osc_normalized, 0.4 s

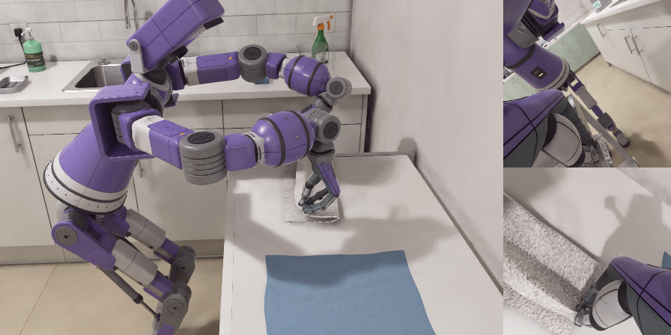R 511 -296 51, -58 5 -81, 81 -6 -58, 0, tips 17 37 126, 23 51 126, 4 46 125, -13 47 122. L 530 112 42, -8 0 -100, 99 -8 -8, 1, tips 15 -33 126, 17 -49 125, 5 -49 126, -13 -47 122. Camera 376 -1399 712, 0 89 -45, 100 -2 -3

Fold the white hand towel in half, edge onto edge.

[-0.002, 0.002, 0.027, 0.011, 0.127, -0.001, 1.00, 0.000, 0.000, 0.000, 0.000, 0.000, 0.000, 0.000, 0.000, 0.000, 0.000, 0.000, 0.000, 0.000, 0.000, 0.000, 0.000, 0.000, 0.000, 1.00, 0.000, 0.000, 0.000, 0.000, 0.000, 0.000, 0.000, 0.000, 0.000, 0.000, 0.000, 0.000]
